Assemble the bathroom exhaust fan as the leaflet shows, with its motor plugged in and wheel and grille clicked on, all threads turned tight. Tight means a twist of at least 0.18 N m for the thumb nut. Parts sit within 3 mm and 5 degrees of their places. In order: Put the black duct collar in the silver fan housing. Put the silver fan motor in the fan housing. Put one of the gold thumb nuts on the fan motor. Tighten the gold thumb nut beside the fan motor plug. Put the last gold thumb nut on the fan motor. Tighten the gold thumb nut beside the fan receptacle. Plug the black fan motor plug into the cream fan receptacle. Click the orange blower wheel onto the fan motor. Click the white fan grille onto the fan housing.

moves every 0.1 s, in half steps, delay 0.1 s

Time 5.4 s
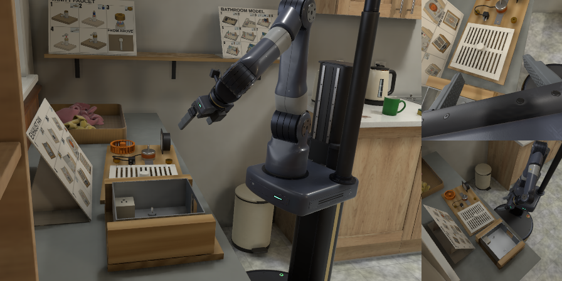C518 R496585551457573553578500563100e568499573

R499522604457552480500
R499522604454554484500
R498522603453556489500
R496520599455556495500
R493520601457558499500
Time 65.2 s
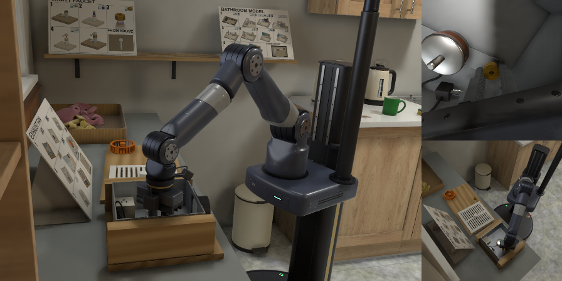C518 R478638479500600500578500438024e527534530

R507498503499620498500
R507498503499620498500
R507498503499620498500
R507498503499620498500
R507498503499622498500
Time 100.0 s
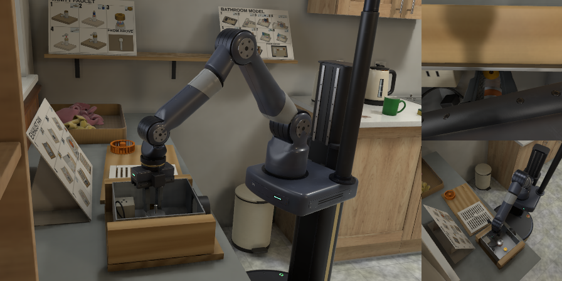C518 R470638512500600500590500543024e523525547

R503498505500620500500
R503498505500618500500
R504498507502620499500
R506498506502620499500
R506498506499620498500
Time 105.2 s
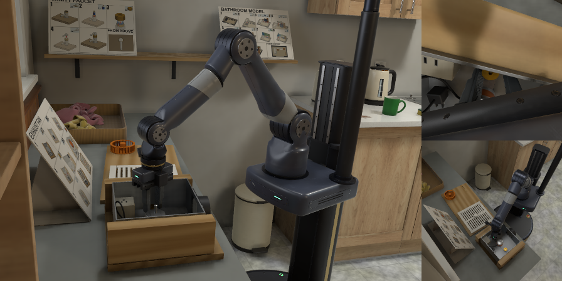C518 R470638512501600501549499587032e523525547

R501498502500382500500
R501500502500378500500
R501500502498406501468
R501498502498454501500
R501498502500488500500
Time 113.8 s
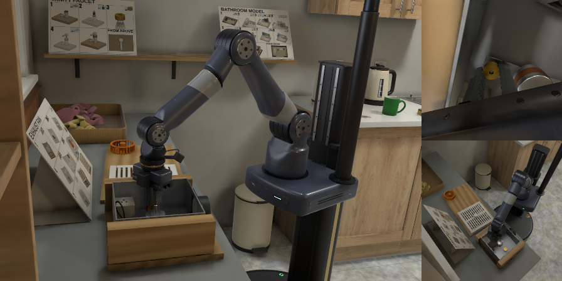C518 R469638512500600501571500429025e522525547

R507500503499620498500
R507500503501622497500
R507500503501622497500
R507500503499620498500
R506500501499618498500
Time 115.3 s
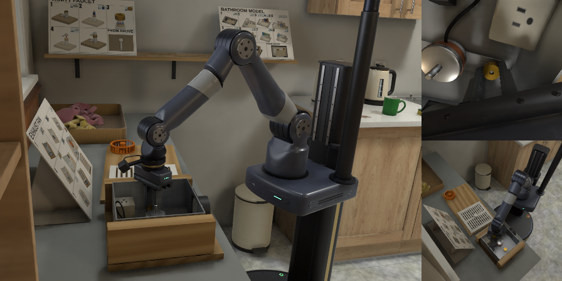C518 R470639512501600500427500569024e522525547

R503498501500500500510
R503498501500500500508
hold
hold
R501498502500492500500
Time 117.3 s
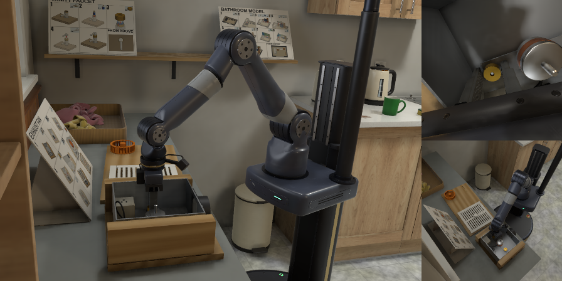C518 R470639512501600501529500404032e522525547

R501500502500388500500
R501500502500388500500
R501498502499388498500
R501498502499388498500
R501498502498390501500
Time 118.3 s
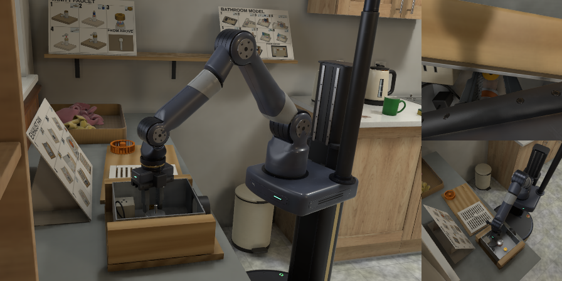C518 R470639512501600500569499572032e522525547

R501498502500390500500
R501500502498390501500
R501498502498398501500
R501498502500434500500
hold
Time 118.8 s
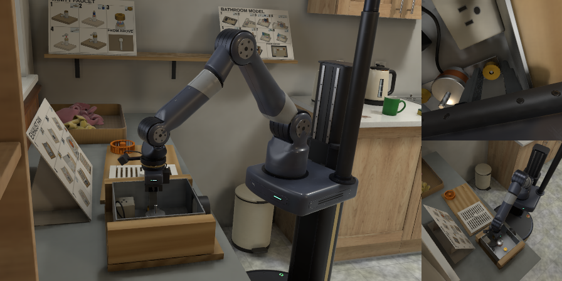C518 R470639512500600500475500597032e523525547

hold
R501498502500500500468
hold
hold
hold
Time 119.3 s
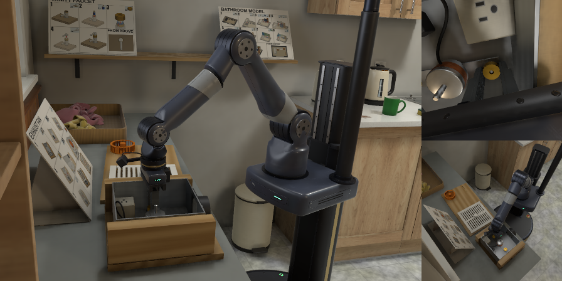C518 R470639512501600501465500594025e523525547

R501500502500508500500
R501500502500542500500
R501500502500580500500
R501500502500596500500
R501498502500600500500
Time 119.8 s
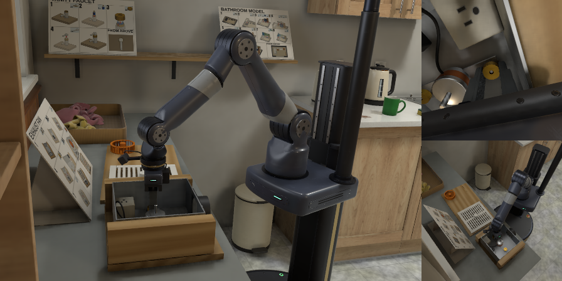C518 R470639512501600501504499600025e522525547

R501498502500600500500
R502498503500602500500
R502498503500602500500
R502498503500600500500
R502498503500600500500
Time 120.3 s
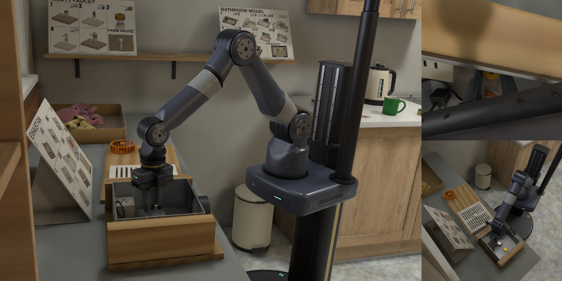C518 R470639512501600500578499562025e522525547

R503498505500600500500
R503498505500600500500
R503498505502600499500
R505498504502602499500
R505498504502598499500
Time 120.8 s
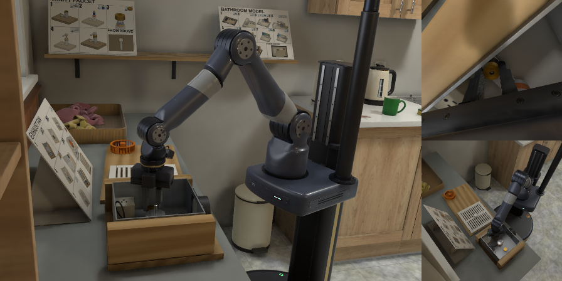C518 R469639512501600500597499474025e522525547

R504498502502584499500
R504498502500564500500
R503498501500542500500
R503498501500524500500
R503498501500512500500
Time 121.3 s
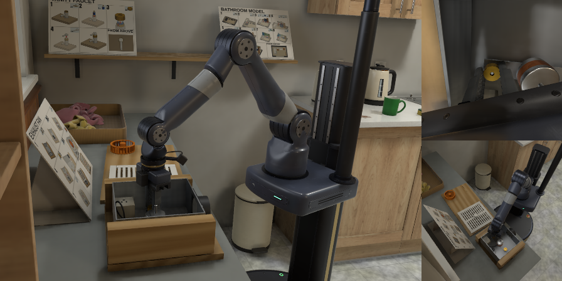C518 R470639512501600501560500420025e522525547

R503498501500506500500
hold
hold
R503498501498502501510
R503498501498502501507
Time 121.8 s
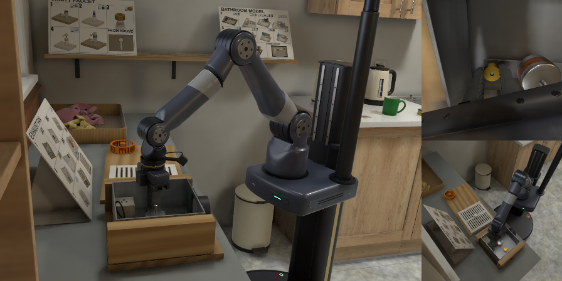C518 R470639512501600501555500417025e523525547

hold
hold
hold
hold
R498478501498502508500
R496456500497506518500
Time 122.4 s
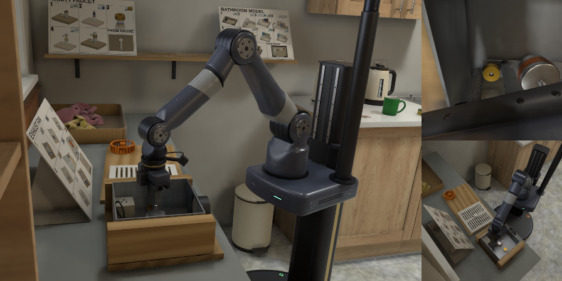C518 R470638512500600500555500416032e523525547

R493438500494508528500
R492428498491510531500
R493424488488510534500
R494430475485506533518
R494442457482502532500
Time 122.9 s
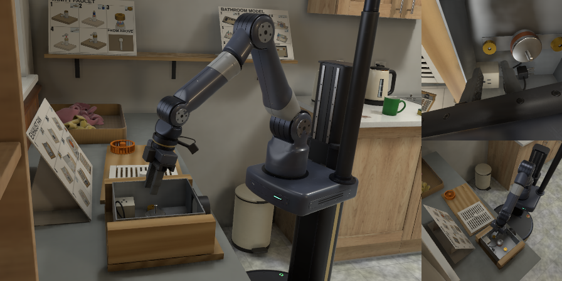C518 R468621510473596493547507412032e535514552

R493458440480500529500
R491498430480500524500
R489538426483500518500
R487560442487498510500
R483560461492498505500
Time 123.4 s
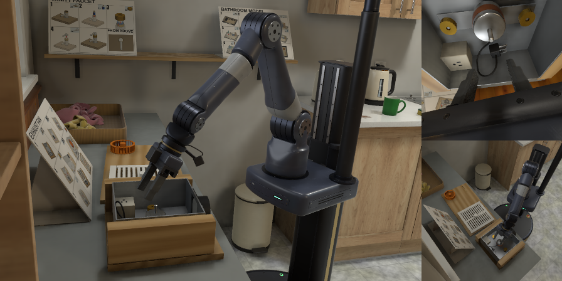C518 R465620493453586479545503411050e540513549

R482550478
R484540489
R491522496
hold
hold
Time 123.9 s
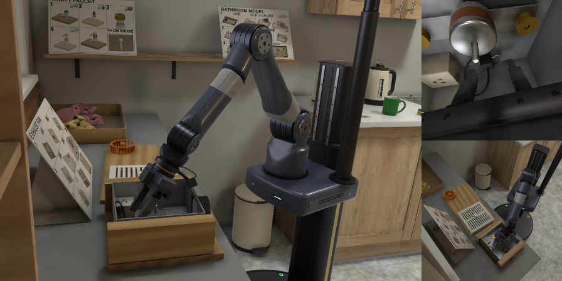C518 R461630488451584477545501411050e533520542

hold
R493508500
R485520498497500499500
R479526497
R479524497497500502500
R485522495
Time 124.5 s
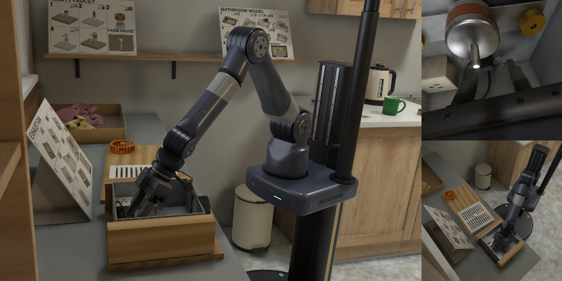C518 R458634487452584476545500411050e530523540

R489518497
R491514496
R492512498
R496508500
R498500501
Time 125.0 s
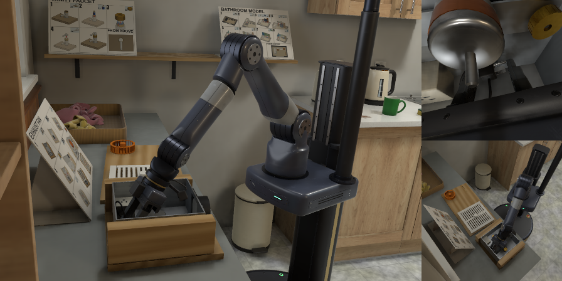C518 R455639486451583475545500411050e526528538

R501498502
R501498502500500500497
hold
R501498502500500500497
R501498502500500500497
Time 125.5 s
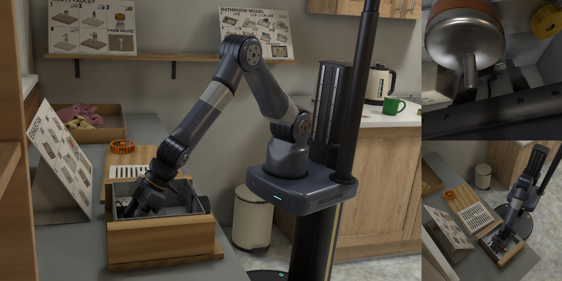C518 R455640486451583475545500411047e526528538

hold
R501498502500500500497
hold
R501498502500500500497
hold
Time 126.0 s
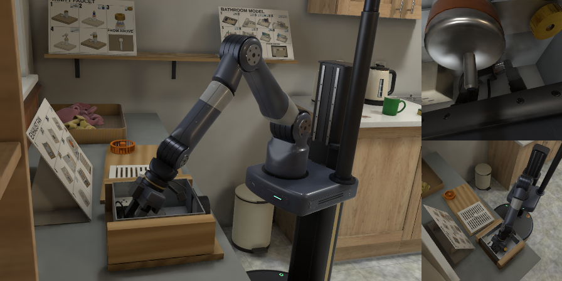C518 R455640486451584475545500411041e526528538

R501498502498500501497
hold
hold
hold
hold
R504494500503506493500
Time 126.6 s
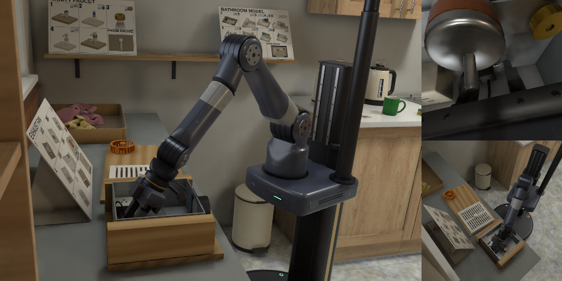C518 R455639486451583475545500411039e526528538

R507492496504514488500
R509494492506520482500
R513498490506524480500
R514498489507524477500
R514496489508524476500
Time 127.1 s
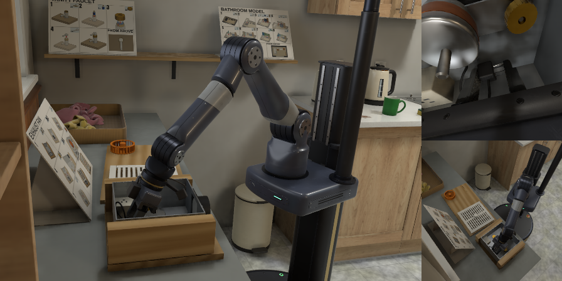C518 R457639484460591486530499405039e526529535

R515496490507526477500
R515498493505526478500
R514498496502526477500
R512500497501526478500
R512498500498528478500
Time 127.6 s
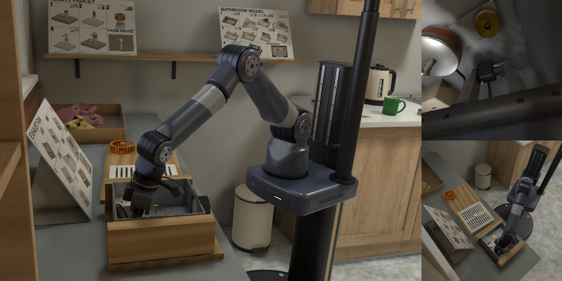C518 R461638481479598498507499400039e524535532

R512498500498528478500
R513500501498528478500
R514500500498528478500
R512502500498522482500
R509504499500516486509
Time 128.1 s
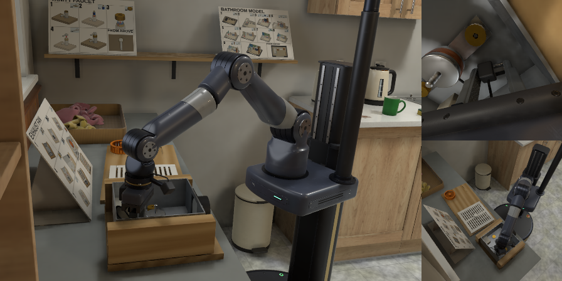C518 R464638481499600500481499402039e520540531

R506504501499510491500
hold
hold
hold
hold
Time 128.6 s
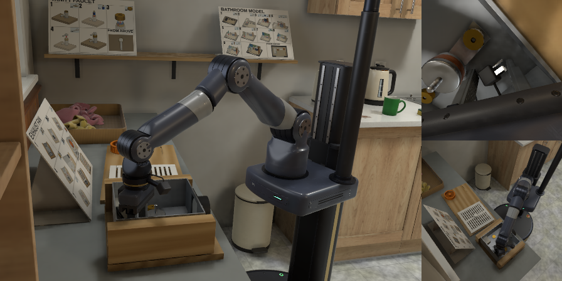C518 R464639480504600499475500403048e518542531

hold
R501480502
R502464503501496502497
R501466506500476507500
R503478508499452513497
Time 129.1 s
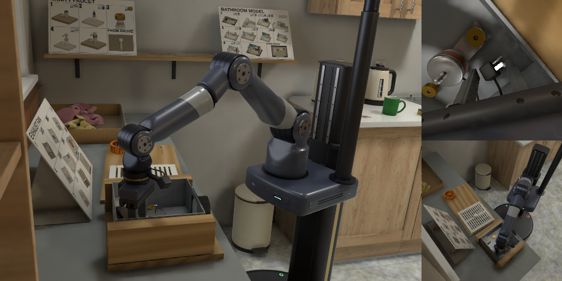C518 R464634481502600500478500402045e519540531

R504486507500438514500
R505488508501436516497
R505490508502436518500
R505488508502434518496
R505490508503434517500
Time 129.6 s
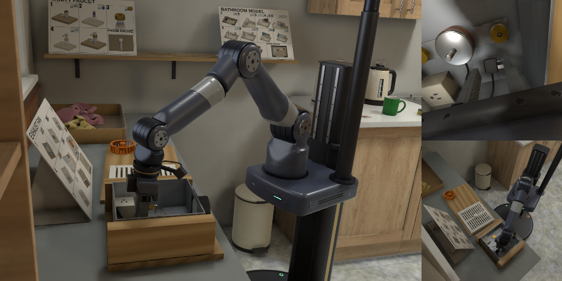C518 R466631482489599497535501406036e525532534

R505490508506434517500
R505488508507434519500
R505488508509436518500
R505488508509436518500
R504488507510436520500
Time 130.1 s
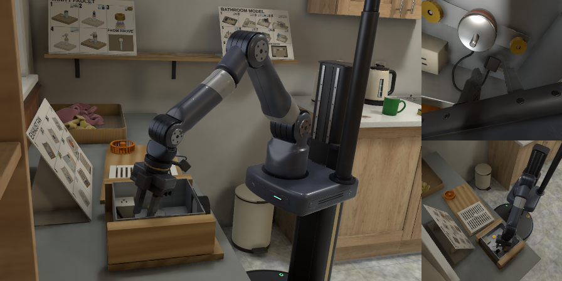C518 R467629484476597492581516444036e530525537

R506490506509442518500
R506492506510450515500
R504492507508456514500
R503492505508462514500
R502494503505478508500
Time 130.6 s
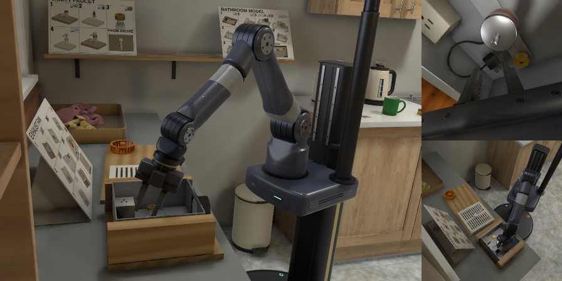C518 R468626485466593486594533493036e535520540

hold
hold
hold
R501504502506498510500
R501510502511494521500
R503512498513492528500
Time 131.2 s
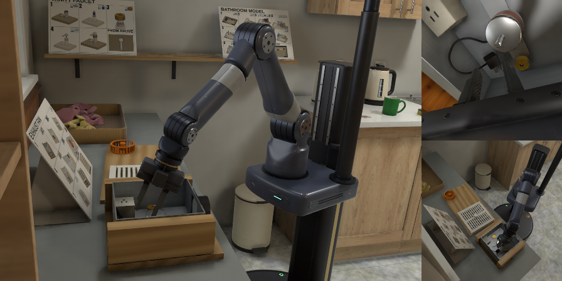C518 R468627485463592487593537498036e535520540

R503514498513490532500
R502514496509486530500
R502510496506486525500
R502504499504492514500
R502500499
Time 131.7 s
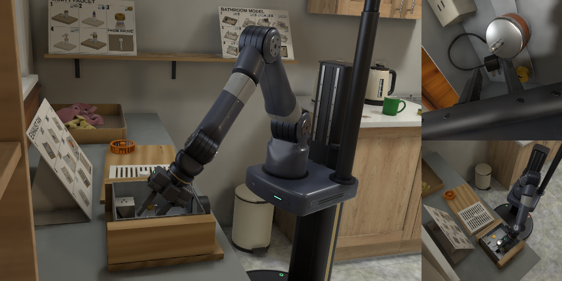C518 R468630484442581490580559512036e538522535

hold
hold
R491510501
R481520500498498501500
R481522500
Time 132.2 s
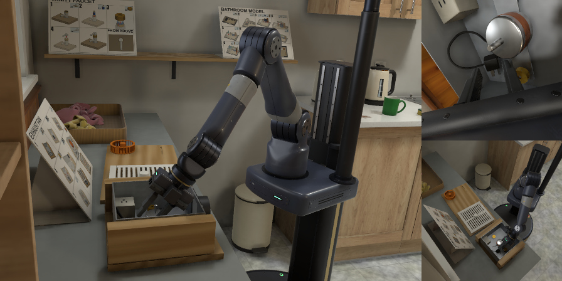C518 R467631484440579490578561513036e538523534

R484516501
R487516501501500502500
R488514500
hold
hold
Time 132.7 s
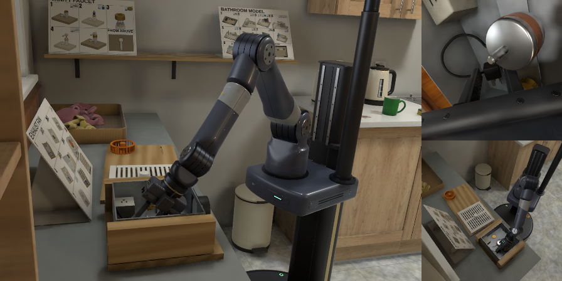C518 R463637483439579490578561514036e534527531

hold
R501498502500500500464
hold
hold
hold
